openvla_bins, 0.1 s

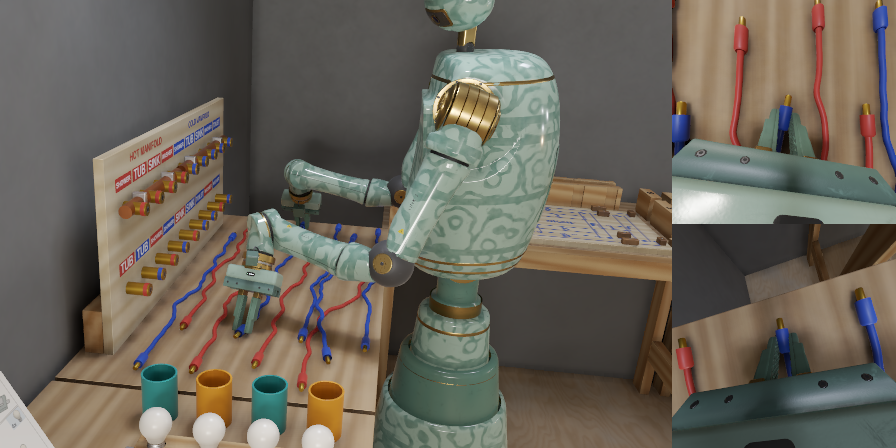R -101 -1 1999, 0 66 75, 99 13 -11, 15. L -192 211 1360, -21 96 -19, -95 -15 28, 15. Base. Camera 1460, 6 -95 -32

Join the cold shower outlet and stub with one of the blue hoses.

128 124 125 128 125 131 0 128 123 127 128 129 130 1 128 128 128
